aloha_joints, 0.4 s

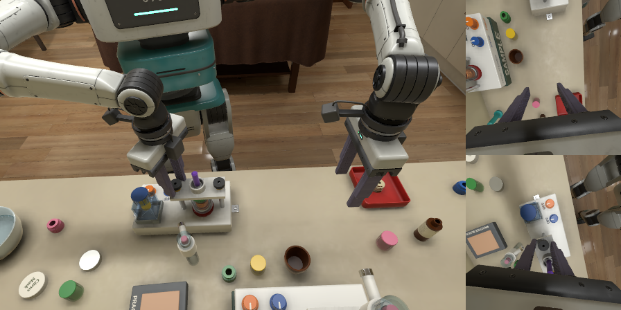R joints 96 18 -103 94 -85 79 -158, 445 -41 162, 0 0 -100, -79 61 0, 38. L joints 104 40 -115 67 106 -80 101, 573 324 197, 0 0 -100, -98 21 0, 72. Torso joints 408. Base. Camera 819 29 663, -64 13 -76, 24 97 -4
[1.815, 0.694, -2.011, 1.175, 1.855, -1.391, 1.768, 0.57, 1.669, 0.322, -1.791, 1.646, -1.488, 1.373, -2.752, 0.29, 0.408, 0.000, 0.000, 0.000]

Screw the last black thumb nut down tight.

[1.814, 0.694, -2.011, 1.175, 1.855, -1.390, 1.768, 0.57, 1.667, 0.314, -1.789, 1.638, -1.489, 1.384, -2.849, 0.16, 0.408, 0.000, 0.000, 0.000]
